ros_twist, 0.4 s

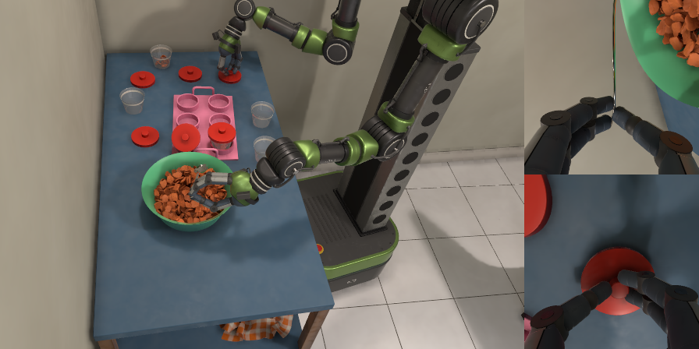R 400 -379 807, -1 0 -100, -87 -50 1, 9, tips 0 -8 143, 12 15 145, -12 21 146. L 698 263 958, 94 -29 -19, -5 43 -90, 0, tips 0 9 144, 12 -5 146, -12 -6 146. Base. Camera 886 944 1839, -31 -59 -75, -93 35 11

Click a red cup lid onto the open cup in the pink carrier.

right_twist: {linear: {x: 0.011, y: -0.008, z: 0.089}, angular: {x: -0.39, y: -0.10, z: 0.58}}
right_gripper: {position: 0.000}
right_thumb: {thumb_x: 0.000, thumb_y: -0.020, thumb_z: 0.017}
right_index: {index_x: 0.000, index_y: 0.017, index_z: 0.011}
right_middle: {middle_x: 0.000, middle_y: 0.016, middle_z: 0.009}
left_twist: {linear: {x: 0.000, y: 0.000, z: 0.000}, angular: {x: 0.00, y: 0.00, z: 0.00}}
left_gripper: {position: 0.000}
left_thumb: {thumb_x: 0.000, thumb_y: 0.000, thumb_z: 0.000}
left_index: {index_x: 0.000, index_y: 0.000, index_z: 0.000}
left_middle: {middle_x: 0.000, middle_y: 0.000, middle_z: 0.000}
cmd_vel: {linear: {x: 0.000, y: 0.000}, angular: {z: 0.000}}
